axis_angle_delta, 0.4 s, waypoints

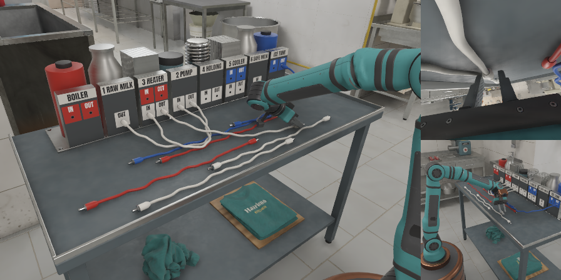R 659 65 22, 14 -78 -61, 98 18 0, 28. Camera -299 642 568, 84 -21 -51, -23 -97 2

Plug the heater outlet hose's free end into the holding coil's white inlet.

position: -0.1 0.0 -0.8; rotation: 0.69 -0.63 0.37 0.1; gripper: 0.0
